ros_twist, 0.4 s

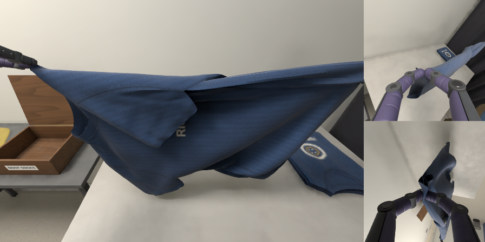R 406 -367 509, 44 43 -79, -90 26 -36, 0, tips 0 -9 143, 0 7 142. L 410 302 513, 57 -70 -44, -55 -72 42, 0, tips 0 8 148, 0 -7 148. Base. Head 0 35. Camera 108 0 590, 81 0 -58, 0 -100 0

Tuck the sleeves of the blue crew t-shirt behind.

right_twist: {linear: {x: -0.008, y: -0.003, z: -0.004}, angular: {x: 0.01, y: 0.01, z: 0.01}}
right_gripper: {position: 0.000}
right_thumb: {thumb_x: 0.000, thumb_y: 0.000, thumb_z: 0.000}
right_index: {index_x: 0.000, index_y: 0.000, index_z: 0.000}
left_twist: {linear: {x: -0.010, y: 0.001, z: -0.004}, angular: {x: 0.00, y: 0.02, z: -0.01}}
left_gripper: {position: 0.000}
left_thumb: {thumb_x: 0.000, thumb_y: 0.000, thumb_z: 0.000}
left_index: {index_x: 0.000, index_y: 0.000, index_z: 0.000}
cmd_vel: {linear: {x: 0.000, y: 0.000}, angular: {z: 0.000}}
head: {pan: 0.00, tilt: 0.00}
